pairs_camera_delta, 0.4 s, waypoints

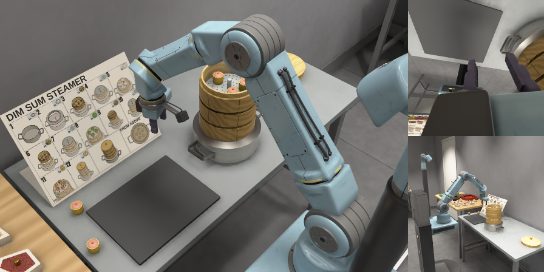R -132 -23 1239, 0 71 70, 33 -66 67, 48. Base. Camera 1085, 1 -71 -70

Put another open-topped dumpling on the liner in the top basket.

position x=-104 y=+104 z=+11 rotation rx=-0.1 ry=-1.9 rz=-1.5
